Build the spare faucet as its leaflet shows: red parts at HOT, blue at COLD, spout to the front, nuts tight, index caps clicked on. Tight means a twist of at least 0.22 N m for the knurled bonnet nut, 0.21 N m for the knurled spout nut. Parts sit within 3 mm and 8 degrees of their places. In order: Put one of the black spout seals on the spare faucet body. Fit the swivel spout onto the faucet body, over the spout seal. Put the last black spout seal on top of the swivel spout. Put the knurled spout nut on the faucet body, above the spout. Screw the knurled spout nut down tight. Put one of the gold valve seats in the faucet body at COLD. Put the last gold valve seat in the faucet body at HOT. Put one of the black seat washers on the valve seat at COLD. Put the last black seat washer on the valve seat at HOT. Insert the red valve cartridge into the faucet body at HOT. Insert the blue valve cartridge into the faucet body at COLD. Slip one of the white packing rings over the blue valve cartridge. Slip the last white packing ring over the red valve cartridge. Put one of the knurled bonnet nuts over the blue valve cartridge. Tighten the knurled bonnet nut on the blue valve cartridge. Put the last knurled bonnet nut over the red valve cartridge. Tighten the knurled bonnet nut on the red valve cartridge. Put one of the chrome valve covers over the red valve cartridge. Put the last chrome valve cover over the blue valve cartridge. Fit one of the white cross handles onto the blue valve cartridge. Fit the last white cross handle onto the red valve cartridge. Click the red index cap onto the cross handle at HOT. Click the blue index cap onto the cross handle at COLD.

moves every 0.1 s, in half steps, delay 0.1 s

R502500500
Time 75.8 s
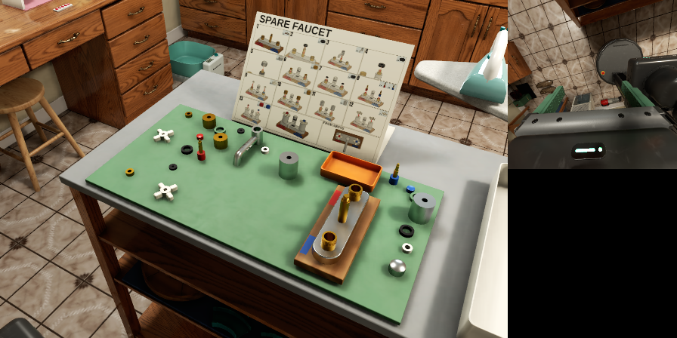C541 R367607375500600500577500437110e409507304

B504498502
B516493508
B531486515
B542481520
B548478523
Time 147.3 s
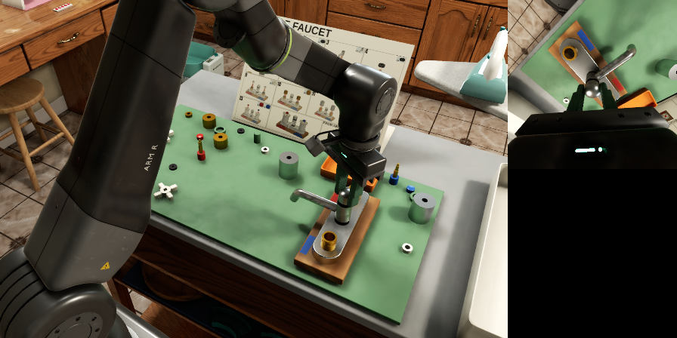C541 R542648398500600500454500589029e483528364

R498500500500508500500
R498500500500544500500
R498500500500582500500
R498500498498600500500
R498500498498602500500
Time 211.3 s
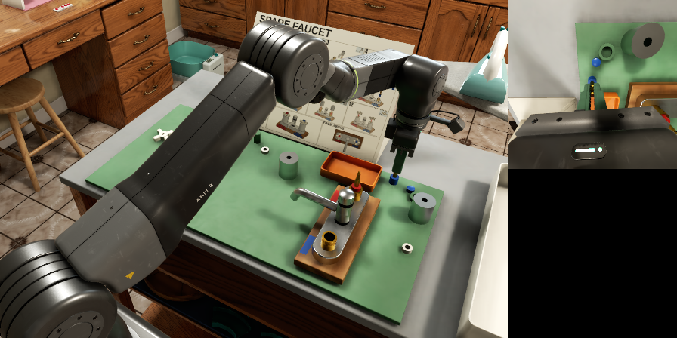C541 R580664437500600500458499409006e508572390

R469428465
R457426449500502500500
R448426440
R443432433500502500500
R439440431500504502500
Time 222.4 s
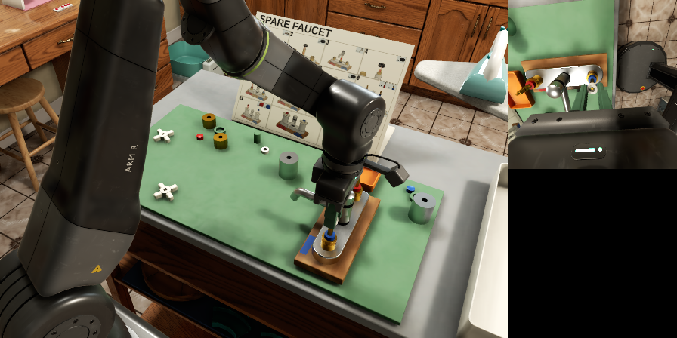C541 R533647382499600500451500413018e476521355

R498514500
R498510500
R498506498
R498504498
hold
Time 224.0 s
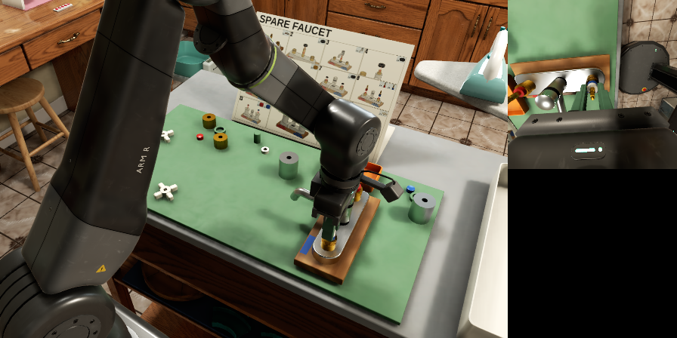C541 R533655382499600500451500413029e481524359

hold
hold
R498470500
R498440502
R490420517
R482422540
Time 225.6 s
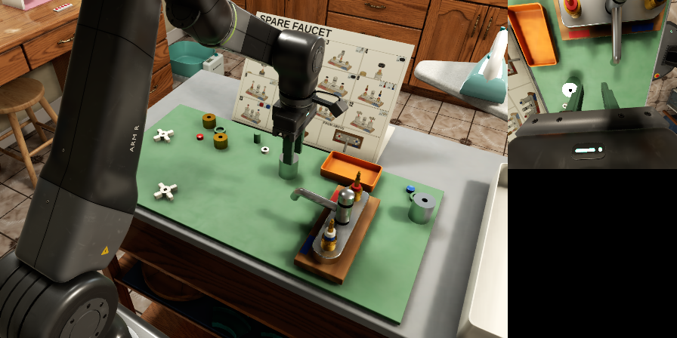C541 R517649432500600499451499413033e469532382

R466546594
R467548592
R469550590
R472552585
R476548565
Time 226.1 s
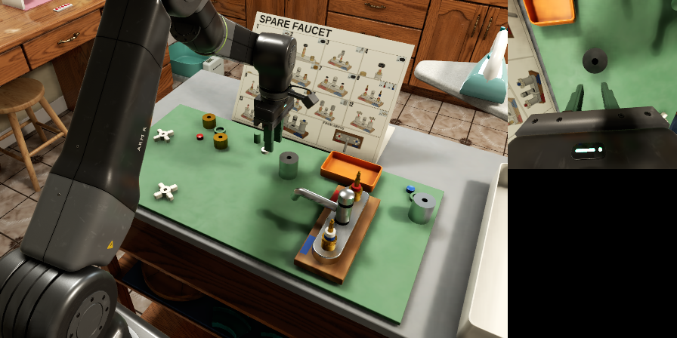C541 R508662458500600499451499413033e467548400

R484538542
R493522521
R497510506
R500502498
hold
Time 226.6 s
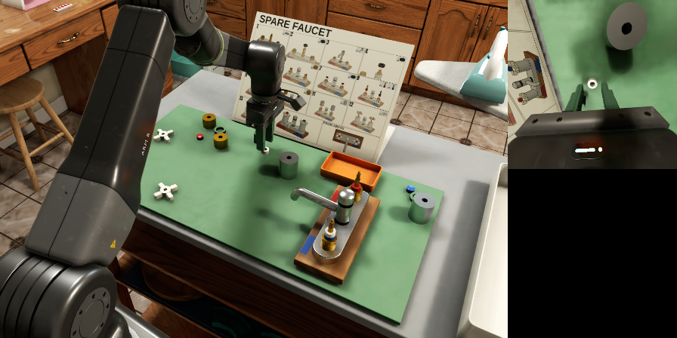C541 R505669467500600500451500413033e466554405

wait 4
R500500498
hold
hold
R501498496
hold
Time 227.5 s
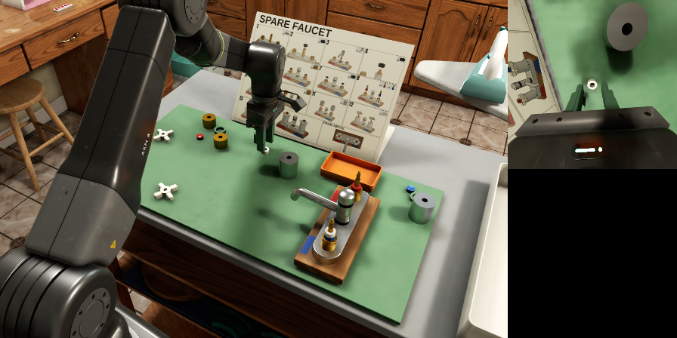C541 R505670466500600500451500413033e466554405

R500498498
R500502500
R500508498
R500514498
R500518498
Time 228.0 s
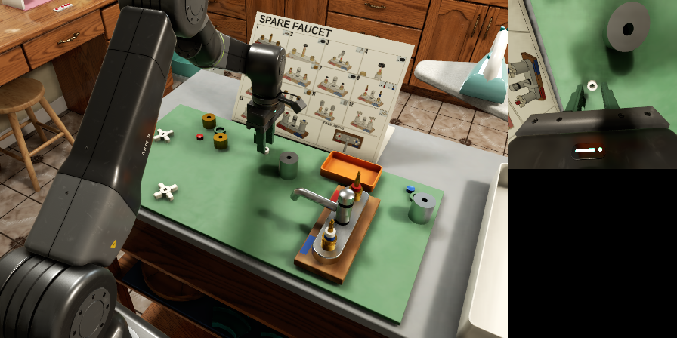C541 R505671466500600500451500413033e466554405

R500514498
R500506498
R500502498
R498500498500498500467
hold
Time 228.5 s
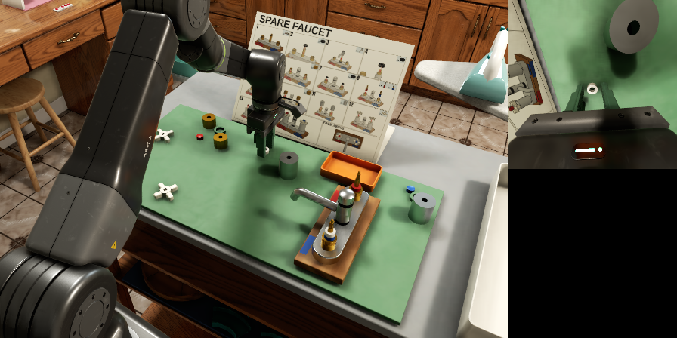C541 R506674466500600500451500413033e467556406

hold
R500498498
hold
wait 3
R507474491
R517448480
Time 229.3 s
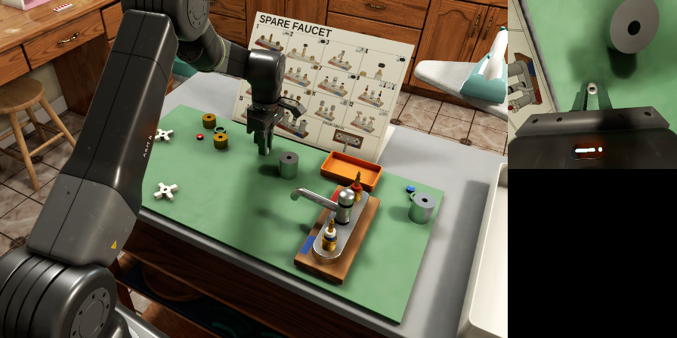C541 R505674466500600500452500412018e467556406

R532432462
R546430446
R556434437
R560440432
R563446428
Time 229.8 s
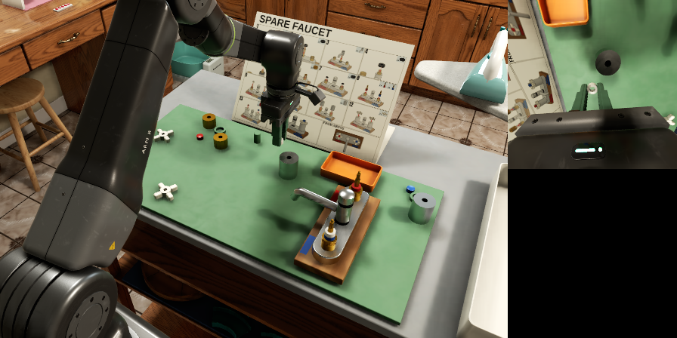C541 R515658456499600500452500412018e470544395

R565450427
R567456425
R567460425
R567464425
R568468423
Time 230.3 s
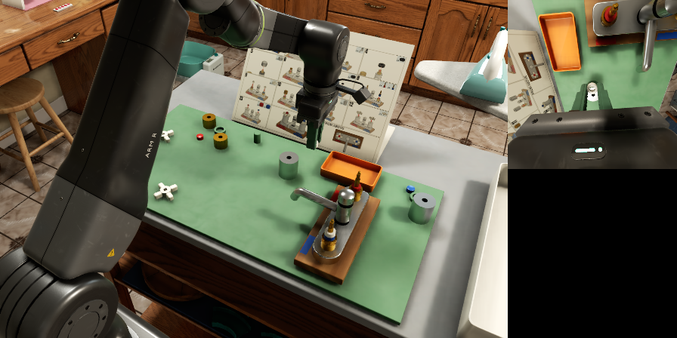C541 R533645436499600500452500412018e477536382

R568474421
R565484425
R551502443
R532516462
R515516482
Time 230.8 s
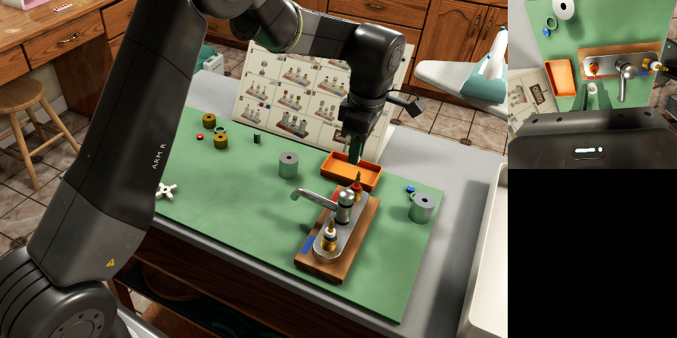C541 R550640417499600500452500412018e485533372

R503508494
R498502500
R496502499
hold
hold
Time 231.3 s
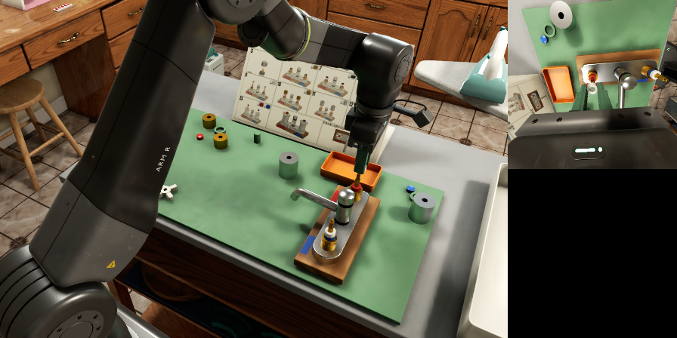C541 R552643414499600500452500412018e487534372

hold
hold
hold
R496498499
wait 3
R498506500
R498514500
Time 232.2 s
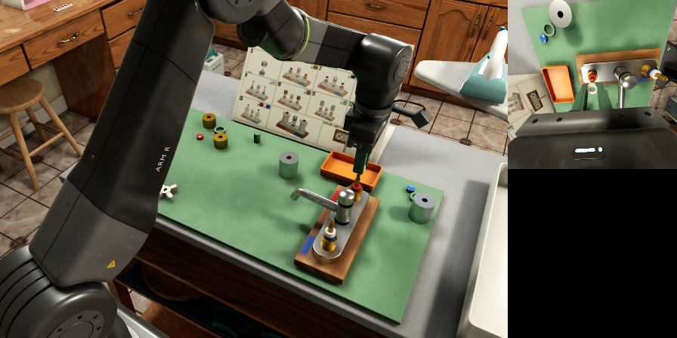C541 R552643415499600500452500412018e487534372

R498516498
R498514498
R498514500
R498516500
R498514500
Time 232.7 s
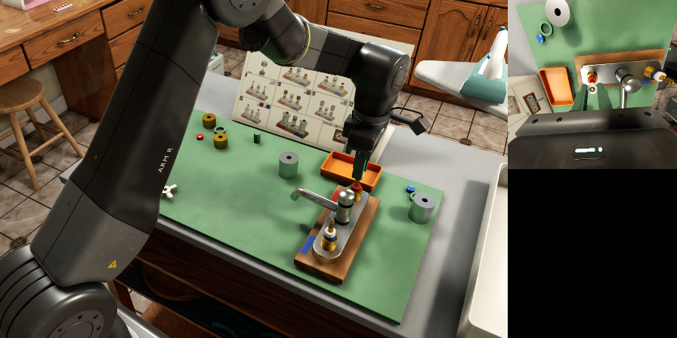C541 R552648415499600500452500412018e488536373

R498510498
R498506498
R498504500
hold
hold
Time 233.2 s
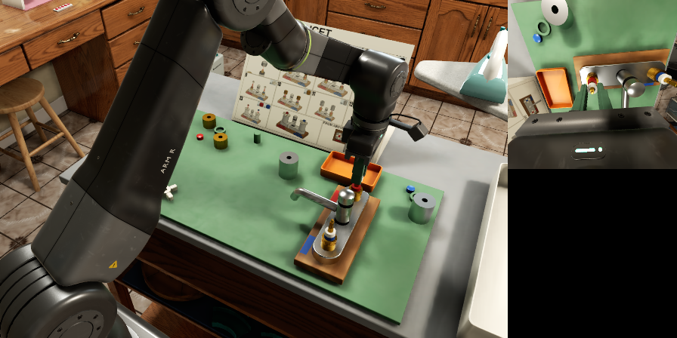C541 R552651415499600500452500412018e489537374

R498498498
hold
R498500498
R498508500
R498516500
R498516500
R498512498
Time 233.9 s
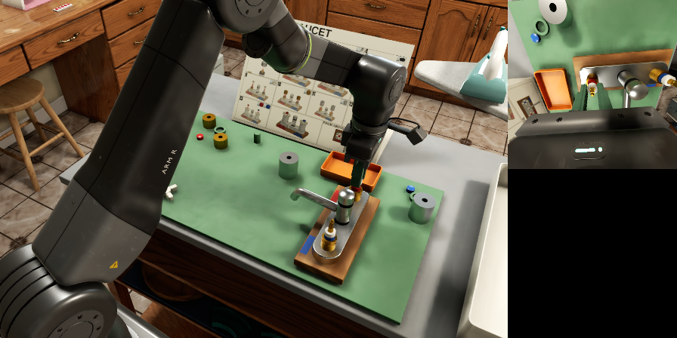C541 R552653415499600500452500412018e490538375

R498508498
R498504500500502500512
R498500500
hold
hold
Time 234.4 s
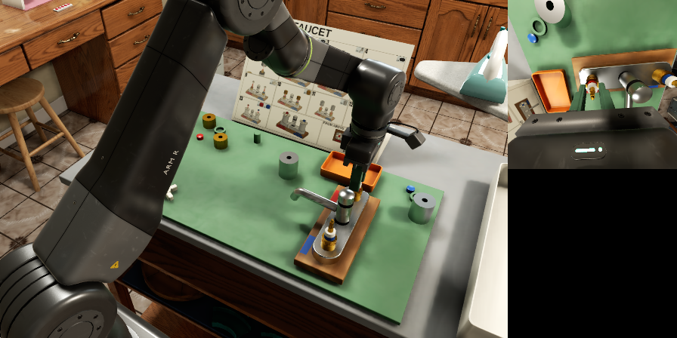C541 R552655415499600500451500413030e490539376

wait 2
R498470500
R493444503
R471444520
R444462540500498500518
R423486556500488500500
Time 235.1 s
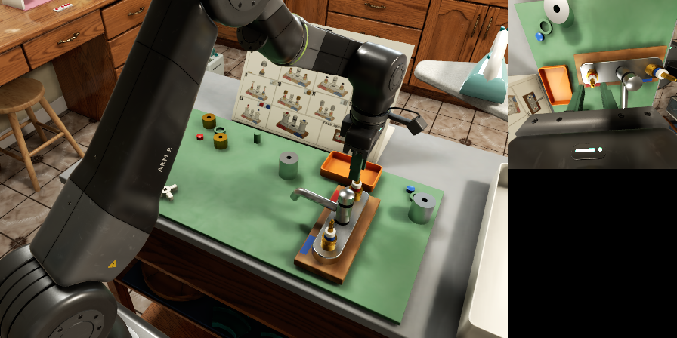C541 R549646416499600500451500413030e486535374

R416504563500478500500
R412514564500470500500
R412516566500466500500
R412516566500462500500
R414518564500462500500
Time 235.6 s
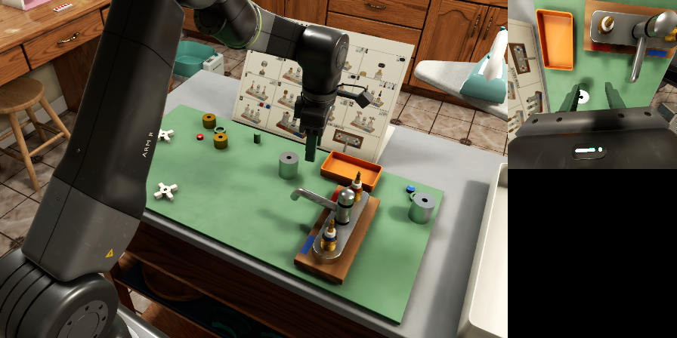C541 R528647433500600500470500404048e474534381

R414520562502464500500
R414522564502464500500
R414522564502462500500
R414524564500462502500
R414524562500464502500
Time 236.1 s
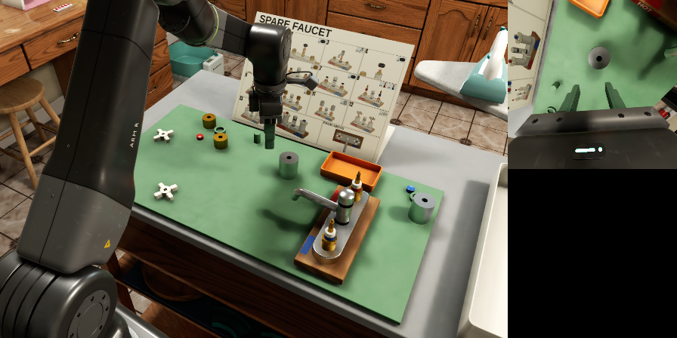C541 R504653452500600500506500400048e463537391

R414526562502464500500
R416528561502462500500
R423532558500464500500
R439532546500474500500
R457526530502484500500
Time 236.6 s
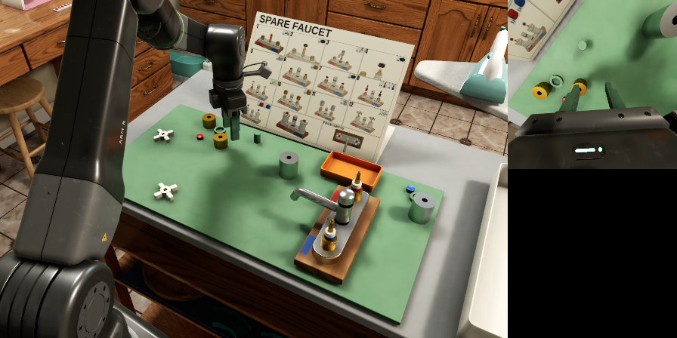C541 R482661469500600499539499408048e452546402

R480516513
R495508503
R500502498
hold
hold
